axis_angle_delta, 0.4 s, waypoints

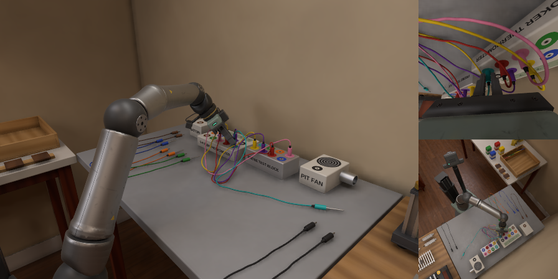R 667 -24 70, 35 -47 -81, 81 59 1, 12. Base. Camera -184 -533 469, 76 54 -37, 57 -82 -3

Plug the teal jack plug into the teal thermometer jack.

position: -0.1 -0.1 -0.1; rotation: 0.04 0.98 -0.20 0.9; gripper: 2.7
base: 0.0 0.0 0.0
